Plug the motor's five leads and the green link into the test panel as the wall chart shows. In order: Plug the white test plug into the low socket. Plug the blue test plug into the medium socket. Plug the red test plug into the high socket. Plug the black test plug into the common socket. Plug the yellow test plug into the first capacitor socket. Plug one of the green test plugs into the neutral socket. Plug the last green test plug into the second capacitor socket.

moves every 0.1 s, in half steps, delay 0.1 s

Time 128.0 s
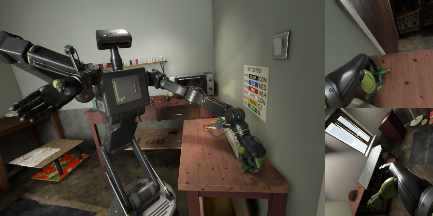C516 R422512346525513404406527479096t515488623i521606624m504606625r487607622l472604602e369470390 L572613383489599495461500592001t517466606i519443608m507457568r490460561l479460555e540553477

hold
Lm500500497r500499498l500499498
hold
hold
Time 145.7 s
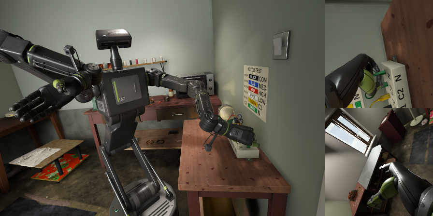C516 R422512346525513404406527479096t515488623i521606624m504606625r487607622l472604602e369470390 L587600409563559550438500578001t516466606i518444608m506455563r490457556l478458551e543542476

hold
L502488504
L502486504
L501486503
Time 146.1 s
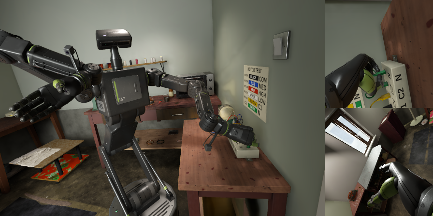C516 R422512346525513404406527479096t515488623i521606624m504606625r487607622l472604602e369470390 L587600409563559551438499578001t518465606i518444609m506455563r490457556l478458551e544542476

L502486501
L502486501
hold
Li504519486
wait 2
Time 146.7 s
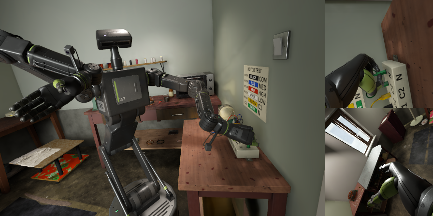C516 R422512346525513404406527479096t515488623i521606624m504606625r487607622l472604602e369470390 L587600409563559551438499578001t519465607i519444609m506455563r490457556l478458551e544542476

L499486502
L499484502
L499482502
L496486499t500482489i503517487
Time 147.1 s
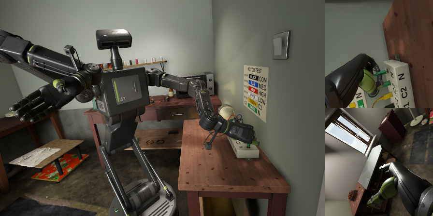C516 R422512346525513404406527479096t515488623i521606624m504606625r487607622l472604602e369470390 L587598410563559551438500578001t519465607i519444609m506455563r490457556l478458551e544541476

L496490499
L497494501t500486492i503515490r500500499
Lt501491495i502511493m500500499r500499499l500499499
Lt501492496i502509494
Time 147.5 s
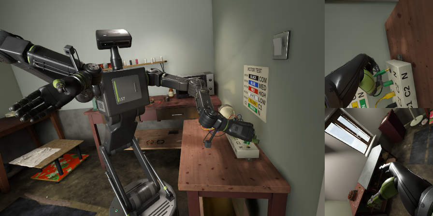C516 R422512346525513404406527479096t515488623i521606624m504606625r487607622l472604602e369470390 L587596409563559550438500578000t517465606i519444609m506455563r490457556l478458551e544540476

hold
Li499509494
hold
L501494503t501494497i500507496m500500501r499501500l500501501
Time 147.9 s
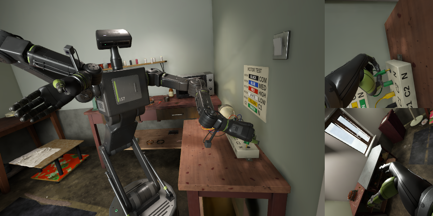C516 R422512346525513404406527479096t515488623i521606624m504606625r487607622l472604602e369470390 L587596409563559550438500578001t517465607i519444608m506455562r490456555l478457550e544540476

L503490507i501506496
L506490509t500495498
L508494510t500496498i501505497l501500500
Li501505497
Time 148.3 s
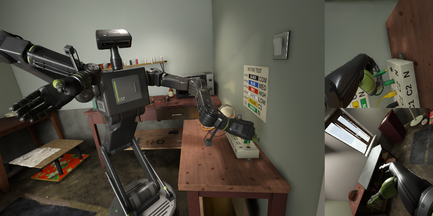C516 R422512346525513404406527479096t515488623i521606624m504606625r487607622l472604602e369470390 L588595410563559550438500578001t517466607i518444608m506455563r489457556l477458551e545540477

Lm500500501r500500501l501500501
Lt500496498
Li501504497m500500502
Lr500500501l501501501
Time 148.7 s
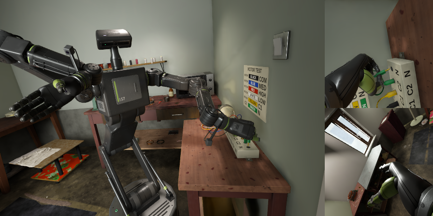C516 R422512346525513404406527479096t515488623i521606624m504606625r487607622l472604602e369470390 L588594410563559550438500578001t517466606i519444608m506455563r489457557l478458552e546540478

L502500504498500499500m500501501
L504502508497500498500t500497499m500501501r500501501
L504504508497500498500l500500501
L506502506
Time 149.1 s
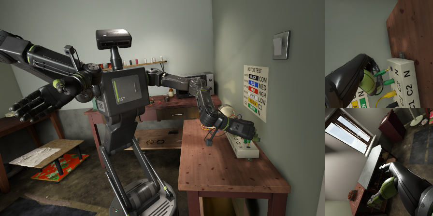C516 R422512346525513404406527479096t515488623i521606624m504606625r487607622l472604602e369470390 L589595411564559549438502578001t517466606i519444608m506456565r490458558l479459552e546540478

L504502505498500499500
L501504503
L499506502
L499506502
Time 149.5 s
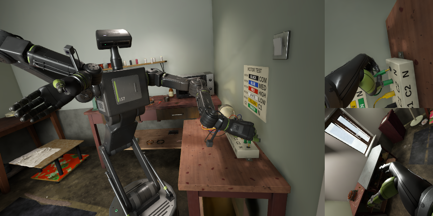C516 R422512346525513404406527479096t515488623i521606624m504606625r487607622l472604602e369470390 L589596411564559549438503578001t517466607i519444608m506456565r490458558l478459553e546541479

hold
hold
hold
L497498501
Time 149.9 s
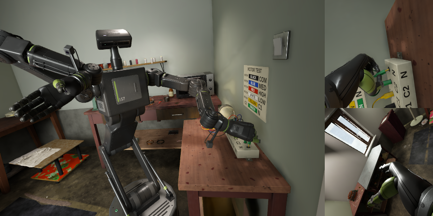C516 R422512346525513404406527479096t515488623i521606624m504606625r487607622l472604602e369470390 L589597411564559549438503578001t517466607i519444608m506456565r490458558l478459553e546541479

L493498496
L492498494
L491496496
L491498496
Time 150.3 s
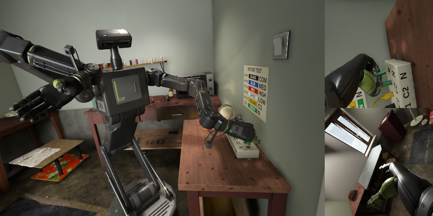C516 R422512346525513404406527479096t515488623i521606624m504606625r487607622l472604602e369470390 L588597410564559549438503578001t517466607i519444608m506456565r490458558l478459553e545541478

L491498496
L494498498
L497498501
Lt501496497i500504498m500500501r500500501
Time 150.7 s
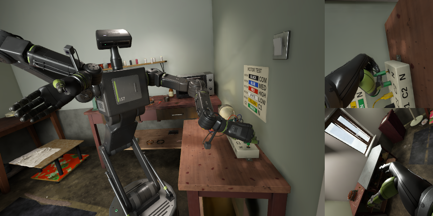C516 R422512346525513404406527479096t515488623i521606624m504606625r487607622l472604602e369470390 L586597409564559549438503578002t517466607i519444608m506456565r490458558l478459553e544542477

hold
Lt501495497
L500502500t501492496i501507496
L501506498t502490495i502509495m500499499r500499498l501500499
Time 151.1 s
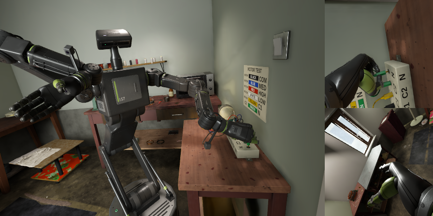C516 R422512346525513404406527479096t515488623i521606624m504606625r487607622l472604602e369470390 L586597409564559549438503578001t517466607i518444608m506456566r490458559l478459553e544542477

L501510498t502490495m500499498
L500512500r500499498l500499498
L499510502m500500498
Lt503488494i502511494r500500499
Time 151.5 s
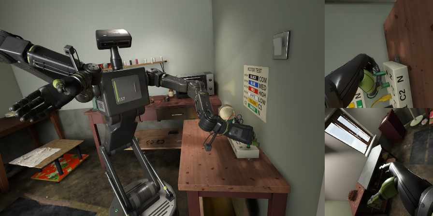C516 R422512346525513404406528479096t515488623i521606624m504606625r487607622l472604602e369470390 L587599408564559549438503578002t516466607i519444608m506455564r490457557l478459552e543543476

L501504503t503486492i502513492
Lt503484491i502515491
Lt503482489i500516489
L502500504t505480488i503518488
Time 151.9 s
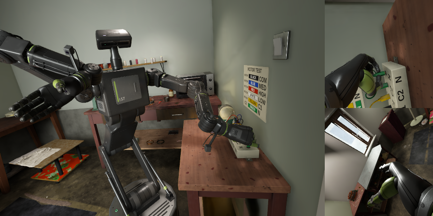C516 R422512346525513404406528479096t515488623i521606624m504606625r487607622l472604602e369470390 L586600408564559549438503578002t515466607i519444608m506455563r490457556l478458551e543543476

Lt505479487
hold
L502500504
L502502504
L502504504
L502508504
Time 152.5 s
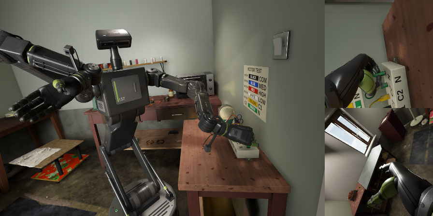C516 R422512346525513404406528479096t515488623i521606624m504606625r487607622l472604602e369470390 L586600409564559549438503578002t515466607i519444608m506455563r490457556l478458551e543543476

L502510504
L501514506
L501516506
L501518506
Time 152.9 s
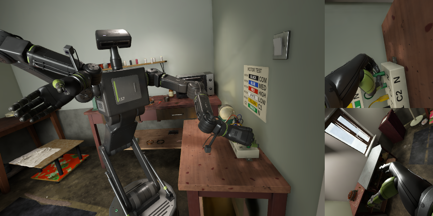C516 R422512346525513404406528479096t515488623i521606624m504606625r487607622l472604602e369470390 L586601408564559549438503578002t515466607i519444608m506455563r490457556l478458551e543544475

hold
hold
hold
L503512507
L501508506
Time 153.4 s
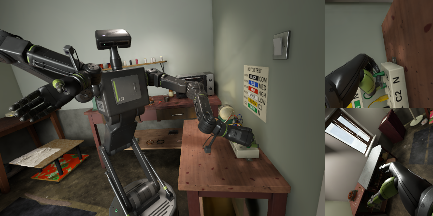C516 R422512346525513404406528479096t515488623i521606624m504606625r487607622l472604602e370470390 L586601408564559548438504578001t514466607i519444608m506455563r490457556l478458551e542545475

L501502506
L501498506e502492497
L501496506
hold
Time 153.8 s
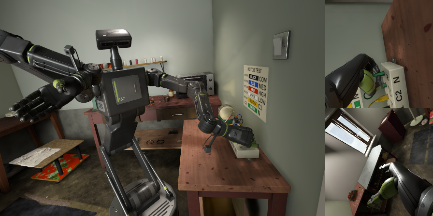C516 R422512346525513404406527479096t515488623i521606624m504606625r487607622l472604602e369470390 L586601408564559549438503578001t514466607i519444608m506455563r490457556l478458551e543544475

L502494504
Lt505483490i504516490m500499499r500499499
hold
Lt505481488i504517488
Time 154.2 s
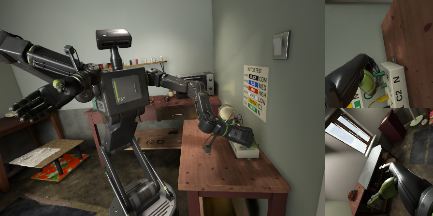C516 R422512346525513404406527479096t515488623i521606624m504606625r487607622l472604602e369470390 L586601409564559549438502578002t515466607i519444608m506455563r490457556l478458551e543543475

L501496503t505480488i504518488
L501498503t504485492i503512492m500501503r500501502l500501501
L501500503t503495498i500501497m500501506r500502505l501501502
Lt502502499i499493499m500502509r500504507l501502507
Lt503504500i499492499m500501505r500502507l501501505
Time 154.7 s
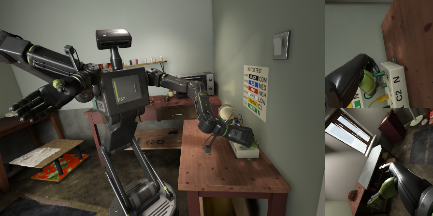C516 R422512346525513404406528479096t515488623i521606624m504606625r487607622l472604602e369470390 L586601409564559549438503578002t516466607i519443607m507456566r490458559l478459552e543543475

Lt502505501i499492501m500500503r500501505l500501503
Lt501503500i500497501m500500502r500499503l500500502
Lm500500504r500500502
L497496501t500500499i500501500r500500502
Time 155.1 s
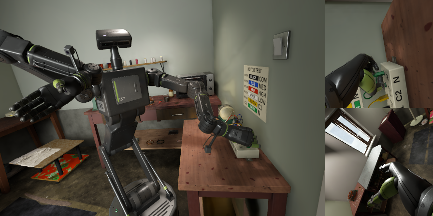C516 R422512346525513404406527479096t515488623i521606624m504606625r487607622l472604602e369470390 L586601409564559549438503578009t518470607i518435608m507456572r490460565l478460558e543543475

L489492495r500500502l500500501
L480482487
L478462490r500499500
L481446499499498502500r500500499l501501501
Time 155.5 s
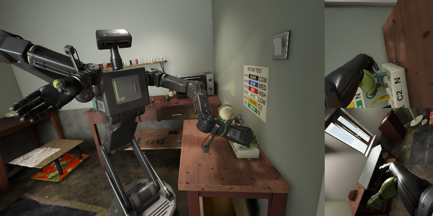C516 R422512346525513404406527479096t515488623i521606624m504606625r487607622l472604602e369470390 L584599407564559549438503578009t518470606i518436608m507457574r490460567l478460559e542543474

L497442519498492503500
L512450537496488507500
L523478549495486511500
L527506554495484511500e520494535
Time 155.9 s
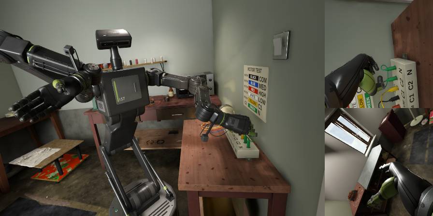C516 R422512346525513404406528479096t515488623i521606624m504606625r487607622l472604602e369470390 L584588411559563551433502574009t518470606i518436608m507457574r490460566l479461560e546538477

L523526544496488509500
L517534528497492505500
L511530517
L506518509
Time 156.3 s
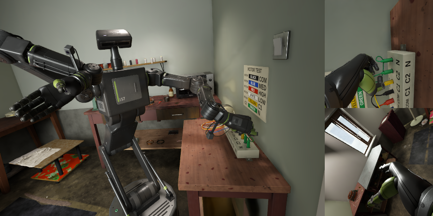C516 R422512346525513404406527479096t515488623i521606624m504606625r487607622l472604602e369470390 L588594419551567554427500569009t518470606i518436608m507457574r490460566l479461560e549539483

L499508504
L499502502
hold
hold
hold
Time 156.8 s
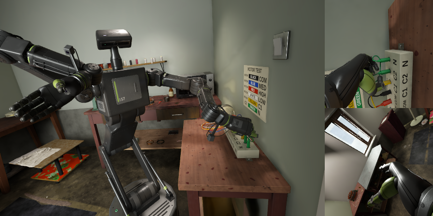C516 R422512346525513404406527479096t515488623i521606624m504606625r487607622l472604602e369470390 L588596420551567554427500569009t518470606i518436608m507457574r490460566l479461560e549540484

hold
L499498504t500495500i501505500
L499500504
Li500505500
L499500502i500505500
L499500502i500505500
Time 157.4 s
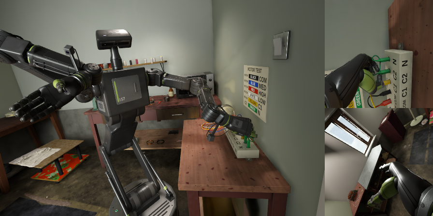C516 R422512346525513404406527479096t515488623i521606624m504606625r487607622l472604602e369470390 L588596420551567554427500569002t518466606i518441608m507457574r490460566l479461560e549540484

Lt500503500i501505500
Li501506499
Lt499501500i500502499
Lt500494498i501506497m500500499r500500499l500500499
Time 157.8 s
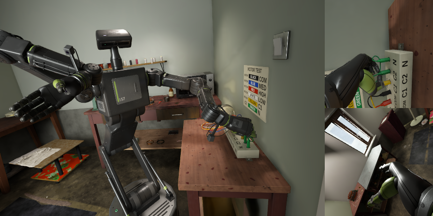C516 R422512346525513404406527479096t515488623i521606624m504606625r487607622l472604602e369470390 L588596420551567554427500569002t518468606i519444609m507457574r490460566l479461560e549540484

Lt500496500i500501499m499500500r499500500l500499500
Lt500499500i500502499
Lt501495497i502507496m500500499r500500499l500500499
Lt502490494i503513492m500500497r501500497l500500497
Lt502487493i503515491l501500497
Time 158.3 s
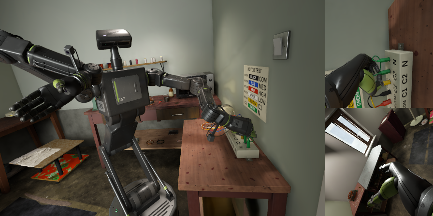C516 R422512346525513404406527479096t515488623i521606624m504606625r487607622l472604602e369470390 L588596420551567554427500569000t518464606i519444608m506456573r490460565l479461559e549540484

L498502503m500500497r500500497
L498504503m500500497r500500497l501499498
Li503514491m500500497l500500498
L498508503t502487493m500500497r500500497l500500498
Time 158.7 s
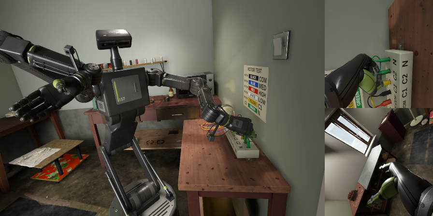C516 R422512346525513404406527479096t515488623i521606624m504606625r487607622l472604602e369470390 L588596420551567554427501568000t518464606i519446608m506456569r490460562l479460556e549540484

L498512503m500500497r500500497l500500498
L498514503i503514492m500500497l500499498
L498518503m500500497r500499498l500499498
L498522503m500500497r500499498l500499498
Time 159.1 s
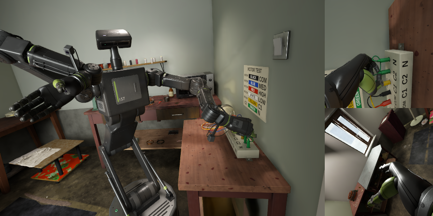C516 R422512346525513404406528479096t515488623i521606624m504606625r487607622l472604602e369470390 L589597420551567554427501568000t518464605i519446607m506456566r490460559l479460553e549541484

L496524502m500499498
Lr499499499l500499499
Lm500499499
Lr499499499
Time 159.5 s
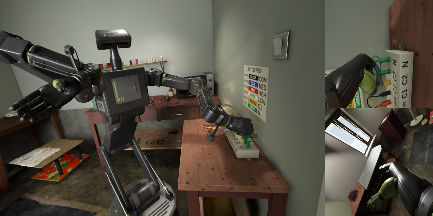C516 R422512347525513404406528479096t515488623i521606624m504606625r487607622l472604602e369470390 L589597420551567553427502568000t517464605i519446607m506455563r490459557l478459551e548541484

Lr500498499
Lr500499499
L495516504t501493496i501507495m500501503r500500502l500501501
L497508505t500503500i499494499m500501506r500501503l501503503
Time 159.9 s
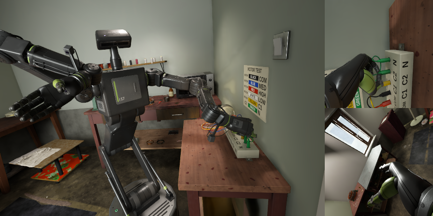C516 R422512347525513404406528479096t515488623i521606624m504606625r487607622l472604602e369470390 L589597420551567553427502568000t517464605i519446607m506455563r490457556l478458551e548541484

L497504505t500509500i498486501m500501510r500502508l501502507
L498496503t500512503i498485501r500501505
Lt501512503i499487501m500500505
L499492504t500506501i499496500m500500503r500500502l500500502
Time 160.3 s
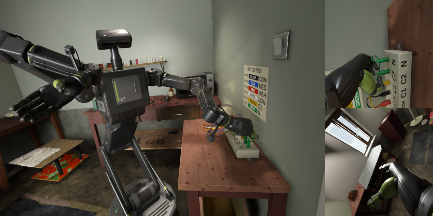C516 R422512346525513404406527479096t515488623i521606624m504606625r487607622l472604602e369470390 L588597420551567554427500569014t517473606i517432608m506457572r490459563l479461558e549541484

L498488503500502500500r500500502
L496478499500504500500t500499499i500502500r500500502
L488462497500506500500r500500502l500500501
L477448494500508500500
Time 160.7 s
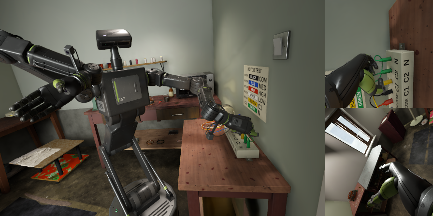C516 R422512346525513404406527479096t515488623i521606624m504606625r487607622l472604602e369470390 L588594420552567553429500570018t517476606i517430608m506457574r490459565l478461559e549540485

L461440493500512500500e509466504
L446436491500514500500
L433440492500512500500
L428448496500510500500
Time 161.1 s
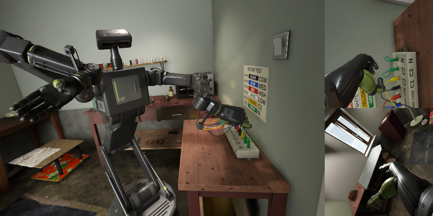C516 R422512346525513404406527479096t515488623i521606624m504606625r487607622l472604602e369470390 L579581417557567548436500576017t517476606i517431608m506457575r490459566l478461560e551533486

L426456496500510500500
L427466497500510500500
L436474498500508500500
L450480500
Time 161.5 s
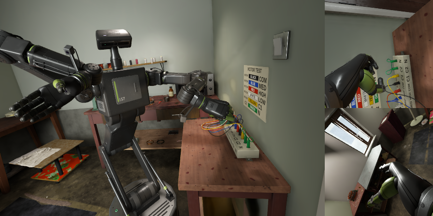C516 R422512346525513404406527479096t515488623i521606624m504606625r487607622l472604602e369470390 L563573416561567543442501581017t517476606i517431608m506457575r490459566l478461560e551530485

L467486500500502500500
L480492501
hold
L498498503
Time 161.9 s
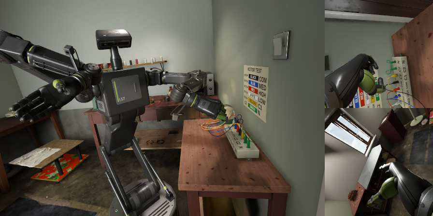C516 R422512346525513404406527479096t515488623i521606624m504606625r487607622l472604602e369470390 L556570416561567542443501582017t517476606i517431608m506457575r490459566l478461560e550530482

hold
hold
hold
hold
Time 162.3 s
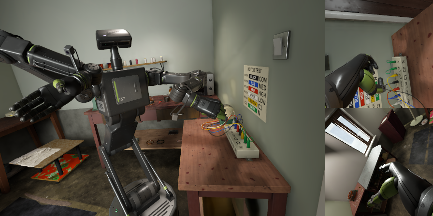C516 R422512346525513404406527479096t515488623i521606624m504606625r487607622l472604602e369470390 L556570416561567542443501582017t517476606i517431608m506457575r490459566l478461560e550530482

hold
hold
hold
hold
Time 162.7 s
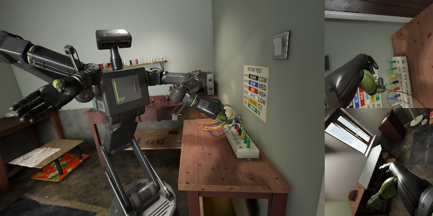C516 R422512346525513404406527479096t515488623i521606624m504606625r487607622l472604602e369470390 L556570416561567542443501582017t517476606i517431608m506457575r490459566l478461560e550530482

done
